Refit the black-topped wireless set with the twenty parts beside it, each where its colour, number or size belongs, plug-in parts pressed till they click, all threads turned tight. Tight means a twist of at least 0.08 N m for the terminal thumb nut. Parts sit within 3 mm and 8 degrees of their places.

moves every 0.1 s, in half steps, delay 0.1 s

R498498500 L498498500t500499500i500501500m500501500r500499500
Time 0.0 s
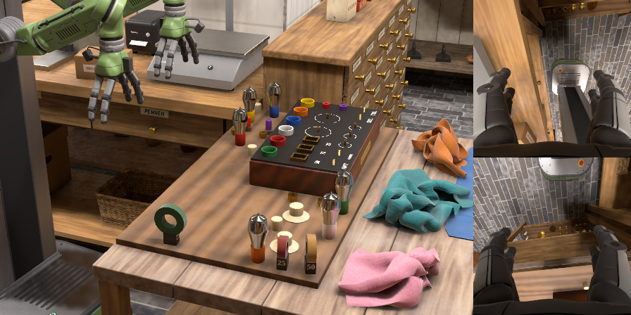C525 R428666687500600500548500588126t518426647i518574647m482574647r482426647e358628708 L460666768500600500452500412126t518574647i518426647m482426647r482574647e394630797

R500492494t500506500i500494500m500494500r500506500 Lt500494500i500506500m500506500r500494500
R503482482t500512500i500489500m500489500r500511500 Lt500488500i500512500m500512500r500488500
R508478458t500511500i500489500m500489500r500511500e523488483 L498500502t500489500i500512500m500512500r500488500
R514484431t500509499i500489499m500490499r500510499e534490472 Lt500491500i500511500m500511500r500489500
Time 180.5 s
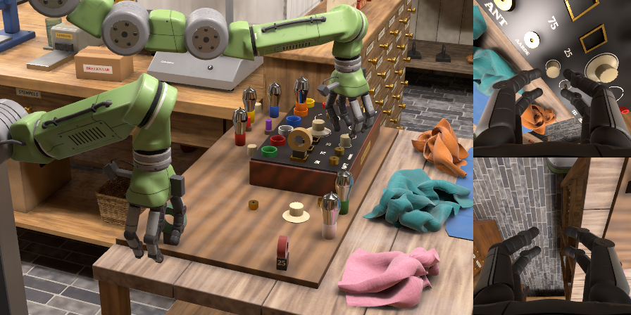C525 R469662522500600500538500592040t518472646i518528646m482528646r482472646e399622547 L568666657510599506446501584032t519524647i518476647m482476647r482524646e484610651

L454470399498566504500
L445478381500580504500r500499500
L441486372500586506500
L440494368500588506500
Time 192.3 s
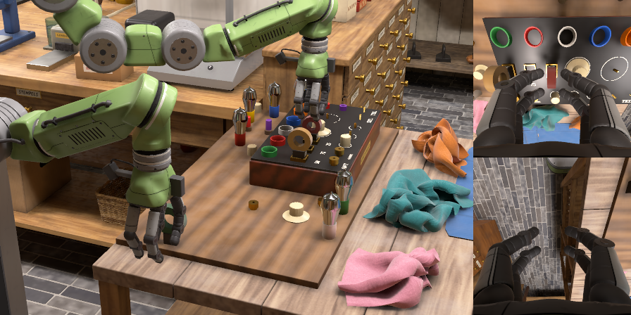C525 R469662521500600500538500592040t518472646i518528646m482528646r482472646e399621547 L545657664500600499538501593026t519521647i518479646m482479647r482521646e471615656

L444486531495500488500m500496500
Re504502498 L423518542495498484500e413548517
L407544551493498482500e395568516
L401568554493500482500
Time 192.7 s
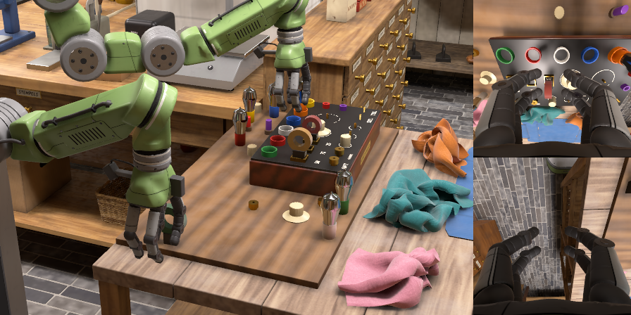C525 R469662522500600500538500593040t518472646i518528646m482528646r482472646e399622547 L532659672512599496537500593034t519525647i518475646m482475647r482525646e454625659

L407580551493500484500
L430584540495500488500
L452582525496500492500
L475566513498500496500
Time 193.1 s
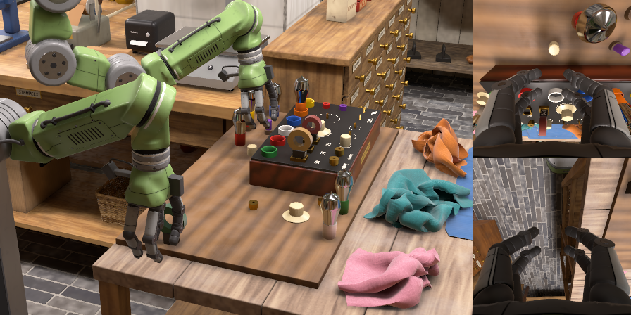C525 R469662522500600500538500592040t518472646i518528646m482528646r482472646e400622547 L517676681522597491537500593034t519525647i518475646m482475647r482525647e435640660

L490546505
L496524502
hold
hold
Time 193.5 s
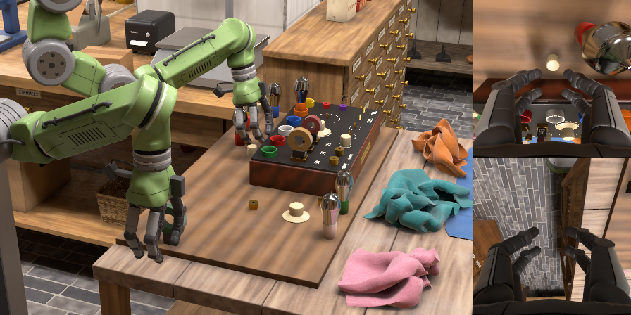C525 R469662521500600500538500592040t518472646i518528646m482528646r482472646e400622547 L516683681522597491537500593034t519525647i518475646m482475647r482525647e433643659

hold
hold
hold
L500500500
hold
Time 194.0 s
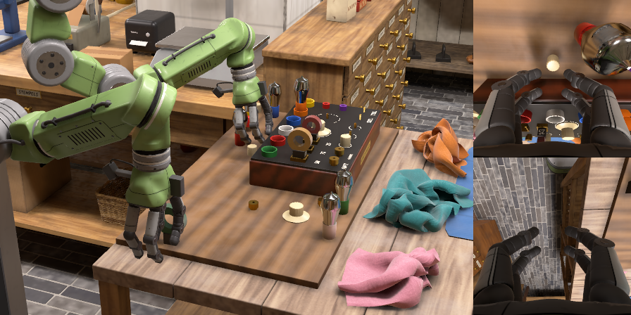C525 R469662521500600500538500592040t518472646i518528646m482528646r482472646e400622547 L516682681522597491537500593034t519525647i518475646m482475647r482525647e433643659

hold
L498498500
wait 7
L498504500
L498512500
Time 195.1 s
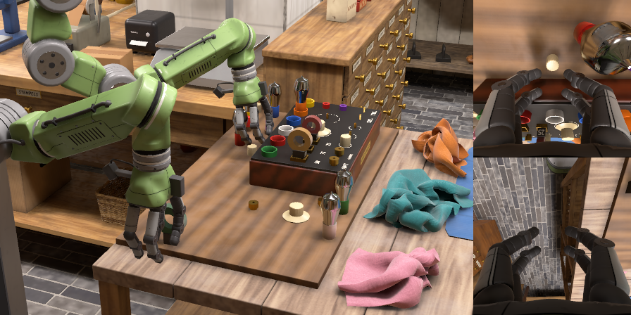C525 R469662522500600500538500592040t518472646i518528646m482528646r482472646e400622547 L516683681522597491537500593034t519525647i518475646m482475647r482525647e433644660

L498522500500500498500
L498526500
L496526500
L496522498
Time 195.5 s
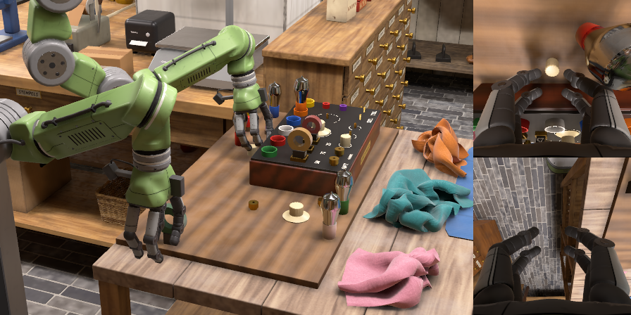C525 R469662522500600500538500592040t518472646i518528646m482528646r482472646e400622547 L516688681523597491537500593034t519525647i518475646m482475647r482525647e432646659

L496516500
L498510500t500497500i500502500m500503500r500497500
Lt500495500i500504500m500505500r500495500
Li500504500m500505500
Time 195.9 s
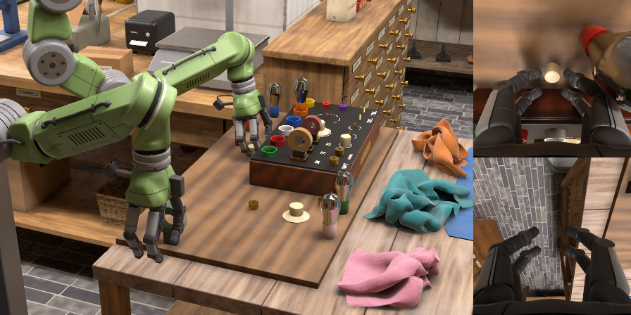C525 R469662522500600500538500592040t518472646i518528646m482528646r482472646e400622547 L516691682523597491537500593030t519523647i518477646m482477647r482523647e432647659

Lt500495500i500504500m500505500r500495500
Lt500495500i500504500m500505500r500495500
Lt500495500i500504500m500505500r500495500
Lt500498500i500505500m500505500r500495500
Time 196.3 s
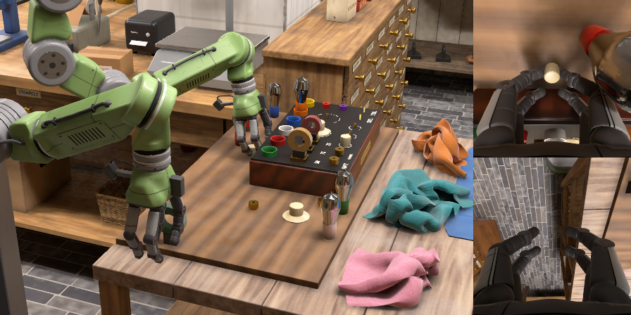C525 R469662522500600500538500592040t518472646i518528646m482528646r482472646e400622547 L516691681523597491537500593022t519518647i518480647m482482647r482518647e432647659

Lt500501500i500499500m500505500r500495500
Li500499500m500505500r500495500
Lm500505500r500495500
Lm500505500r500495500
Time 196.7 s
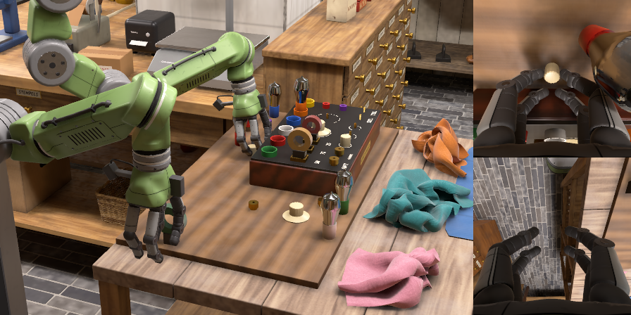C525 R469662521500600500538500592040t518472646i518528646m482528646r482472646e400622547 L516691681523597491537500593023t519519647i518480647m482489647r482512647e432647659

Lm500505500r500495500
Lm500506500r500495500
Lt500498499i500502499m500501499r500499499
Lt500483493i500524490m500521488r500479488
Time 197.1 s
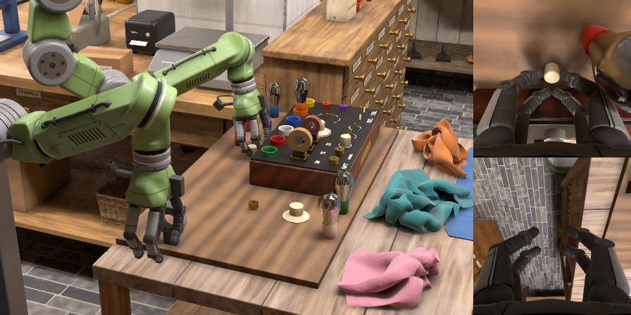C525 R469662522500600500538500592040t518472646i518528646m482528646r482472646e400622547 L516691681523597491537500593022t519518647i518480647m482493647r482508647e432647659

Lt500497500i500503500m500503500r500497500
Lt500490496i500515495m500515493r500485493
Lt500475487i500535481m500534476r500466477
Lt500463475i500550462m500547455r500453456
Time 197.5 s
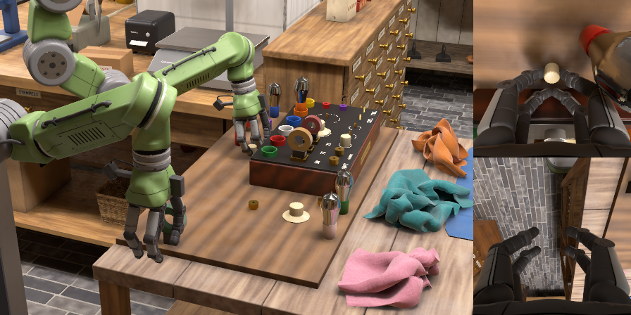C525 R469662522500600500538500592040t518472646i518528646m482528646r482472646e400622547 L516691681523597491537500593017t519516646i518483646m482495646r482505646e432647659

Lt500463475i500550461m500547454r500453455
L498496500m500547455r500453456
L498478500t499465477
L498452498
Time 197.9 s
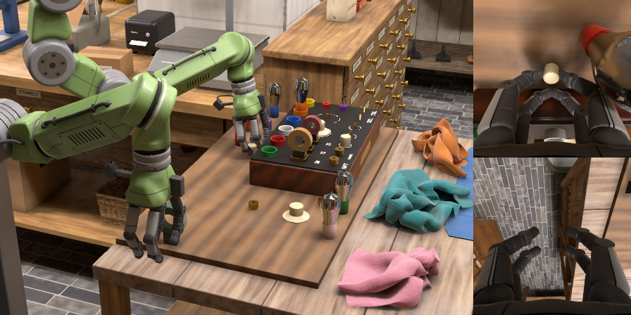C525 R469662522500600500538500592040t518472646i518528646m482528646r482472646e400622547 L516689681523597491537500593015t519514645i518483646m482496645r482505645e432646659

L502418498500498500500
L508394496500496500500
L522382495500490500500
L536384494500486500500
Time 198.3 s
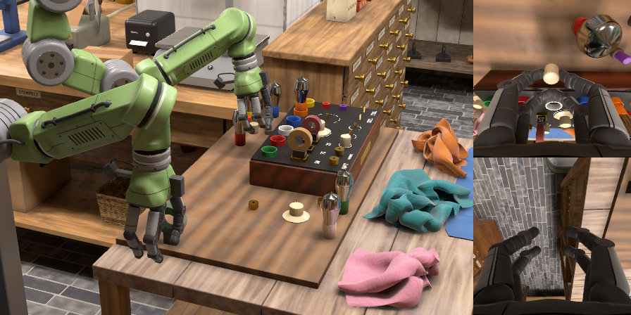C525 R469662522500600500538500592040t518472646i518528646m482528646r482472646e400622547 L518670681523597492534499594015t518514645i518483646m482496645r482505645e437638660

L553404491500480502500
L567434490500474502500
L585464485500466500500
L601486484500460498500
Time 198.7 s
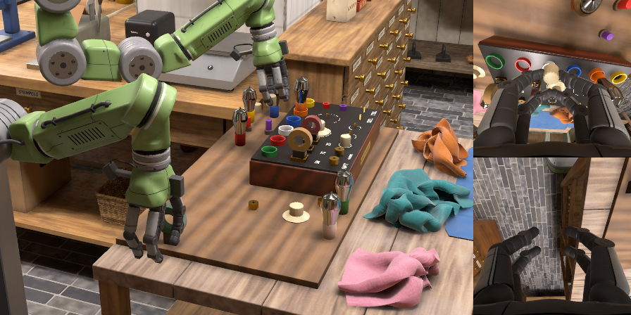C525 R469662522500600500538500592040t518472646i518528646m482528646r482472646e400622547 L532655679523597496516500599015t518514645i518483646m482496645r482505645e450626662

L619500481500454498500
L631508480500450498500
L630514478500450496500
L621522479502452496500
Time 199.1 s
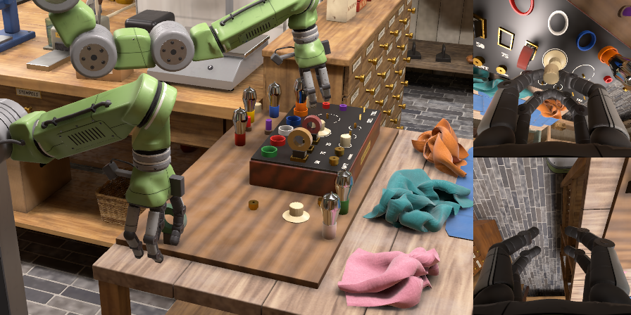C525 R469662522500600500538500592040t518472646i518528646m482528646r482472646e399622547 L555656676522597503486500599015t518514645i518483646m482496645r482505645e465619661

L597532484502462496500
L571538488502472496500
L538542494500482496500i499550461
Re504498498 L514540497e514506497
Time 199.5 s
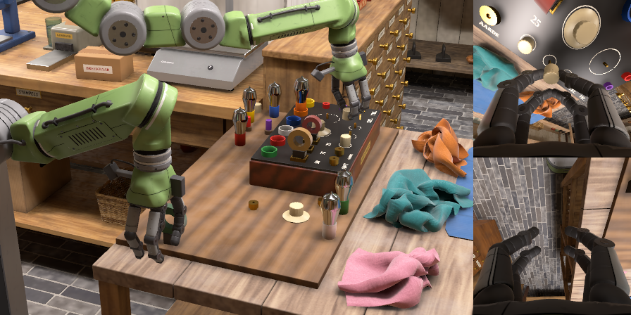C525 R469662521500600500538500592040t518472646i518528646m482528646r482472646e399622547 L575664673521597509461500592015t518514645i518483646m482496645r482505645e484604658

L500528500
hold
Lt501465478i499550461
L496500498i499550461
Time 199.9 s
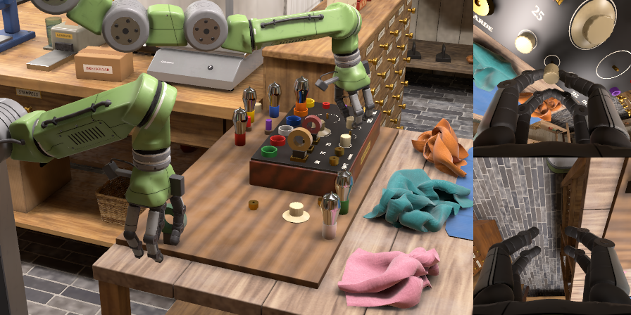C525 R469662522500600500538500592040t518472646i518528646m482528646r482472646e399622547 L575668673522597509460500592015t518514645i518483646m482496645r482505645e484606658

Li499550461
Li499550461
Li499550461
Li499550460
Li499550460
Li499550461
Li499550461
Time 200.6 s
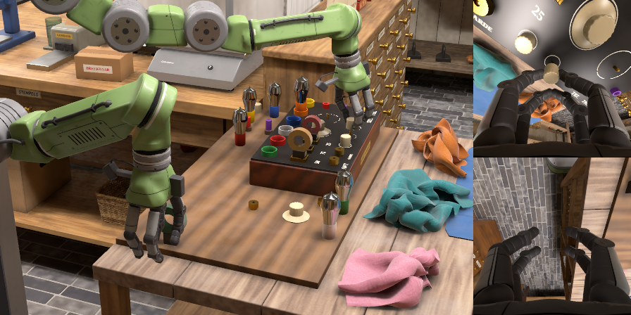C525 R469662522500600500538500592040t518472646i518528646m482528646r482472646e399622547 L575668673522597509461500592015t519514645i518483646m482496645r482505645e484606658

L496498500500500498500i499550461
L494498502498500498500i499550461
L494500502496500498500i499550461
L496500502i499550461
L496504500i499550461
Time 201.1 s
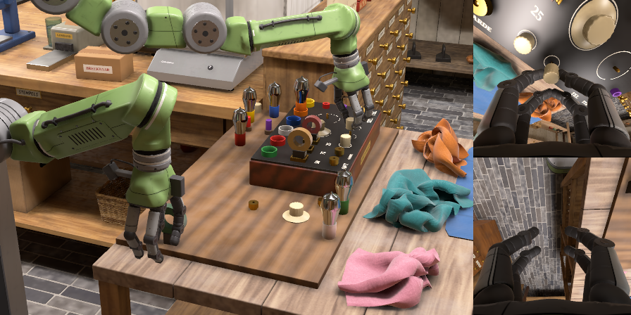C525 R469662522500600500538500592040t518472646i518528646m482528646r482472646e399622547 L575669673523597508461502592015t519514645i518483646m482496645r482505645e483608659

L496508500i499550461
L496510498i499550461
L496508498i499550461
L496506498i499550461
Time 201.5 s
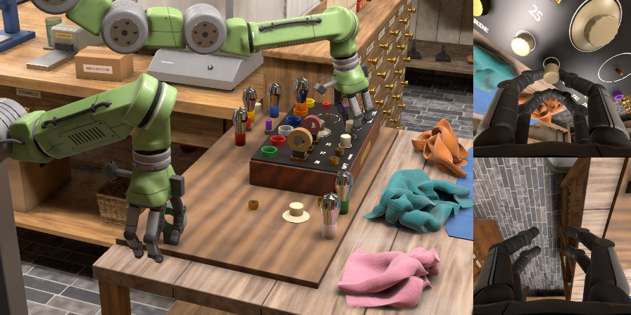C525 R469662522500600500538500592040t518472646i518528646m482528646r482472646e399622547 L575671673523597508461502592015t519514645i518483646m482496645r482505645e483608659

L496504500i499550460
L496506500i499550460
L496508500i499550460
L496516498i498550460
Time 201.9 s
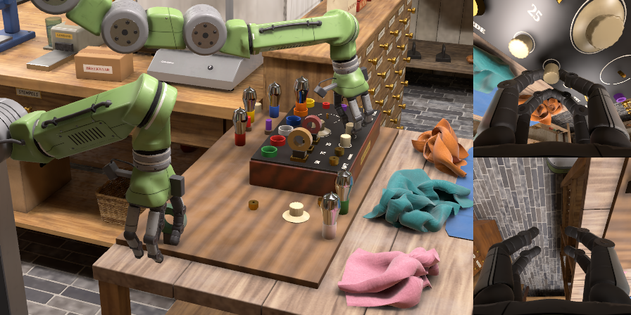C525 R469662522500600500538500592040t518472646i518528646m482528646r482472646e399622547 L575672673523597508461502592015t519514645i518483645m482496645r482505645e483609659

L496522498i498550460
L496526500i498550461
L494534500i498550461
L494536500i498550462
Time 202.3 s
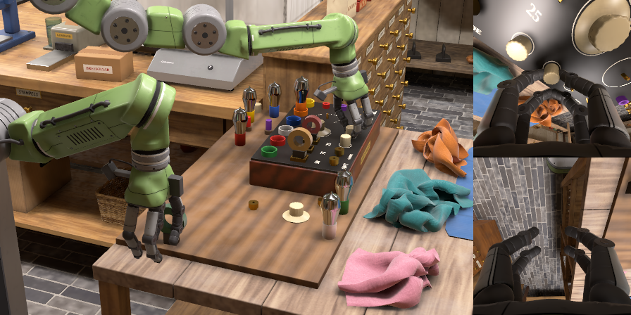C525 R468662521500600500538500592040t518472646i518528646m482528646r482472646e399622547 L575674673524597508461502592015t519514645i518483645m482496645r482505645e484608659

Lt500464476i500549463
L496522500
L496508500
L496498500
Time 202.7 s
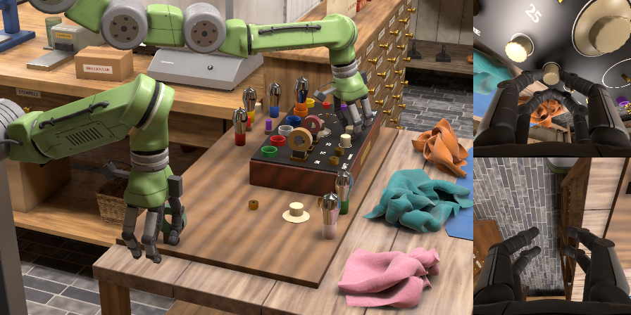C525 R468663521500600500538500592040t518472646i518528646m482528646r482472646e400622547 L575674673524597508461502592015t518514645i518483645m482496645r482505645e484608659

L496490500
L496488500
hold
hold
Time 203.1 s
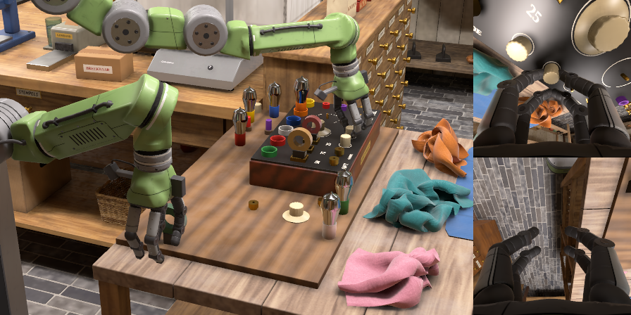C525 R469663522500600500538500592040t518472646i518528646m482528646r482472646e399622547 L575674673523597508461502592015t519514645i518483645m482496645r482505645e483609659

hold
hold
Lt500477488i500535481m500533477r500467478
Lt500496498i500507498m500507497r500493497
Lt500501500i500499500m500499500r500501500
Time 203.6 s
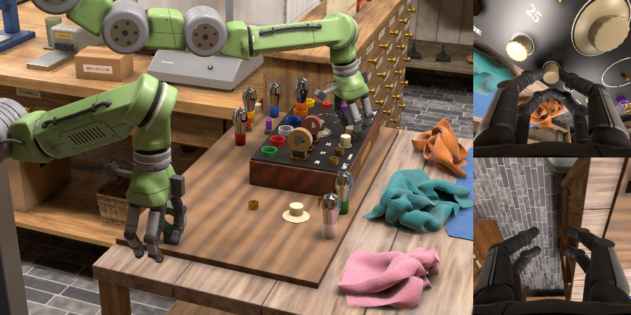C525 R469662522500600500538500592040t518472646i518528646m482528646r482472646e399622547 L575674673523597508461502592016t519514645i518483646m482496645r482505645e483609659

Lt500501500
Lt500501499i500499499m500499499r500501499
Lt500501499i500499499m500499499r500501499
Lt500507500i500494500m500490500r500510500
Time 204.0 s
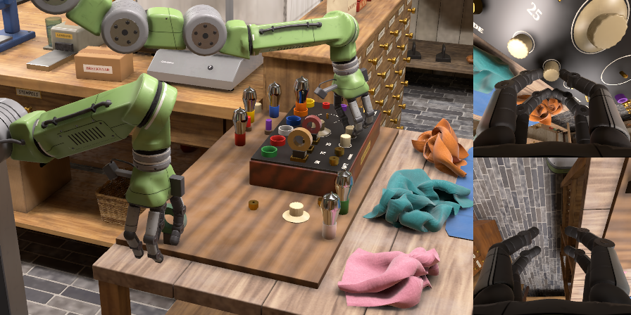C525 R469662522500600500538500592040t518472646i518528646m482528646r482472646e399622547 L575673673524597508461502592022t519518645i518479646m482493646r482508645e483609659

Lt500510501i500492500m500484501r500515501
Lt500507501r500514501
Lt500502501i500498501
L494492498t500498501i500502500m500496500
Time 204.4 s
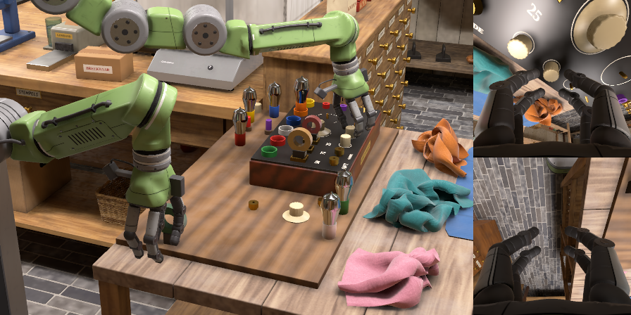C525 R469662522500600500538500592040t518472646i518528646m482528646r482472646e399622547 L575673673523597508461502592038t519526646i518472646m482478647r482522646e484609659

L494478498i500504500m500498500r500502500
L494468494500504500500
L491464481500518502500i500502500
L486468461500536504500t500505500i500496500m500495500r500505500
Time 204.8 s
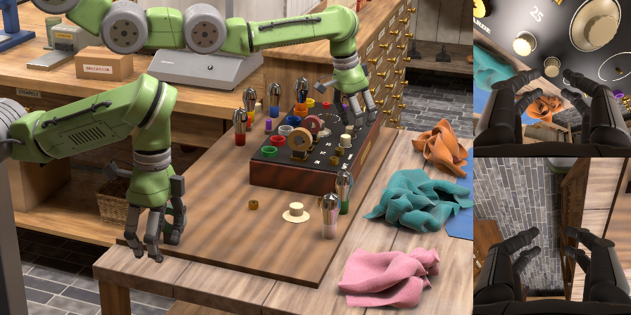C525 R469662522500600500538500592040t518472646i518528646m482528646r482472646e399622547 L575668672523597507465502594032t519524647i518476646m482476647r482524646e483608658

L482472439500560506500t500509500i500492500m500491500r500509500
L477478420500578508500
L475480410501588510500
L474484404503592510500
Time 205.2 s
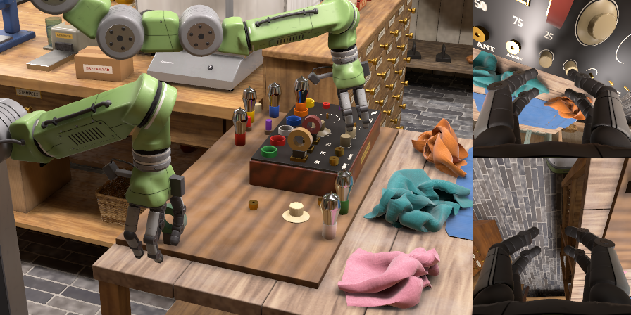C525 R469662522500600500538500592040t518472646i518528646m482528646r482472646e399622547 L571664659520598497507501600047t519532647i518469646m482469647r482531646e482608656

L474486402505596510500
L474490404506596508500
L474490404506594508500
L474492404508594506500
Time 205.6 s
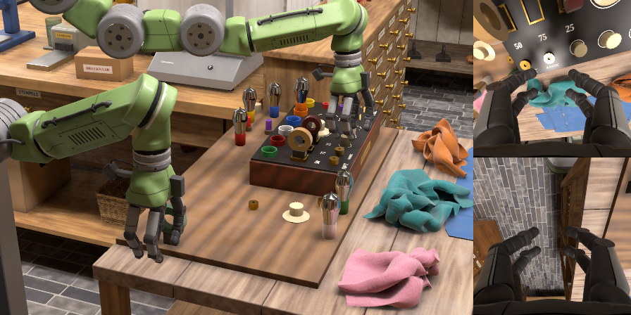C525 R469662521500600500538500592040t518472646i518528646m482528646r482472646e399622547 L566662637508599491574500567049t519533647i518468646m482468647r482533646e484605646

L474494402510594505500
L474498402510594503500
L472500404510592503500
L473502412510586501500
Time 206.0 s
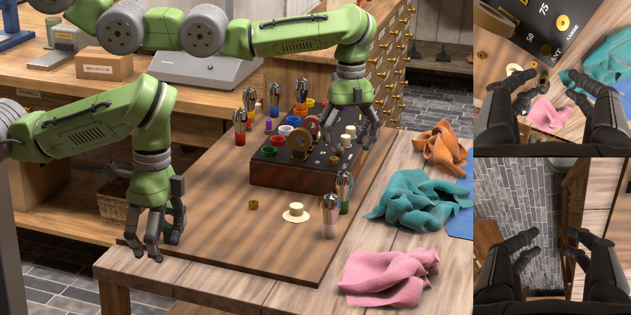C525 R469662521500600500538500592040t518472646i518528646m482528646r482472646e399622547 L561661617500600496600500506049t519533647i518468646m482468647r482533646e485602634

L476506426508574498500
L481514447504554498500
L488518469502532498500
L493518488500516500500
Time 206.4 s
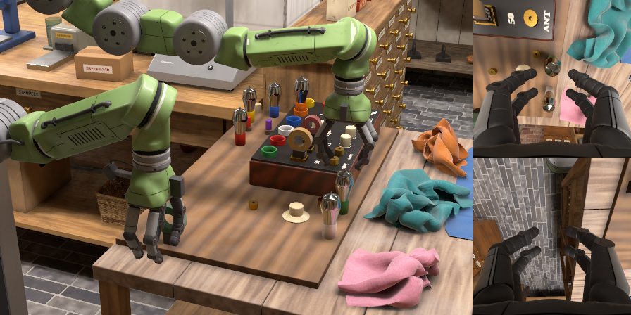C525 R469662521500600500538500592040t518472646i518528646m482528646r482472646e399622547 L558664605500600500594500465049t519533647i518468646m482468647r482533646e483604627

L496510496500506500500
hold
hold
hold
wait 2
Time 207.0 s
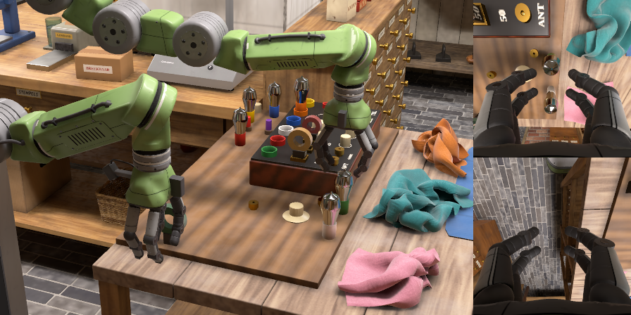C525 R469662521500600500538500592040t518472646i518528646m482528646r482472646e399622547 L558666604500600500593500463049t519533647i518468646m482468647r482533646e483604626

L494498504
L492498504
hold
hold
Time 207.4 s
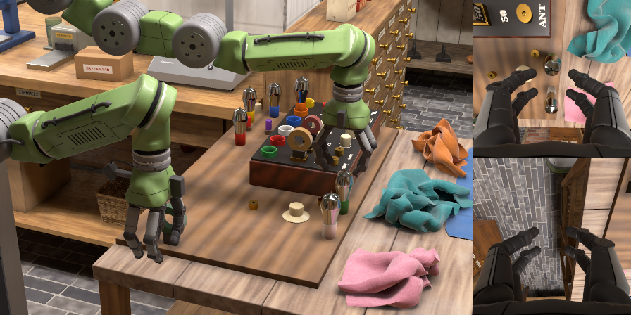C525 R469662521500600500538500592040t518472646i518528646m482528646r482472646e399622547 L558666605500600500593500463049t519533647i518468646m482468647r482533646e483605626

hold
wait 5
L496506502
L496514502
L496524502
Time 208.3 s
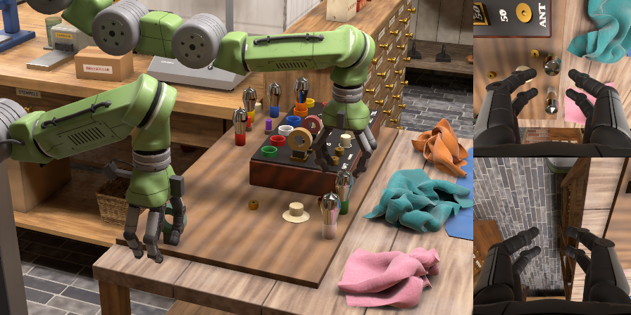C525 R469662521500600500538500592040t518472646i518528646m482528646r482472646e399622547 L558667605500600500593500463049t519533647i518468646m482468647r482533646e483605626

L496530500
L496530502
L496526502
L496518502
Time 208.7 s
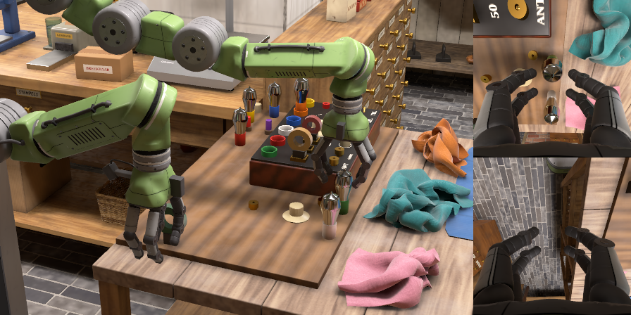C525 R469662521500600500538500592040t518472646i518528646m482528646r482472646e399622547 L558674605500600500593500463049t519533647i518468646m482468647r482533646e483607626

L496510500t500497500i500502500m500503500r500498500
L496504500t500495500i500505500m500505500r500495500
Lm500505500
Lt500495500i500504500m500505500r500495500
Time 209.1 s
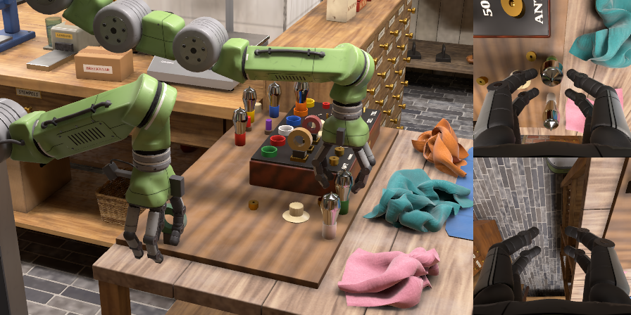C525 R469662521500600500538500592040t518472646i518528646m482528646r482472646e399622547 L558675604500600500593500463041t519529647i518471646m482471647r482529646e483607626

Lt500495500i500504500m500505500r500495500
Lt500495500i500504500m500505500r500495500
Lt500495500i500504500m500505500r500495500
Lt499500500i500499500m500505500r500496500
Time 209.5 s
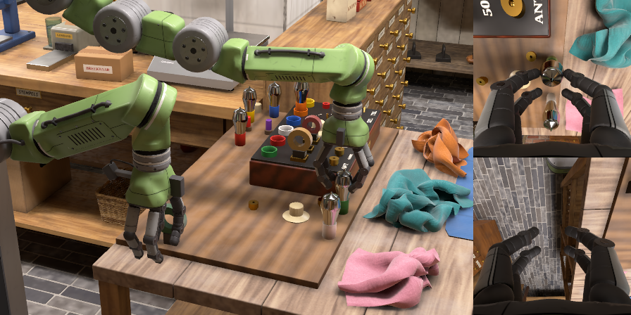C525 R469662521500600500538500592040t518472646i518528646m482528646r482472646e399622547 L558675605500600500593500463035t519524647i518473647m482477647r482524646e483607626

Lm500505500r500496500
Lm500505500r500496500
Lm500505500r500496500
Lm500505500r500496500
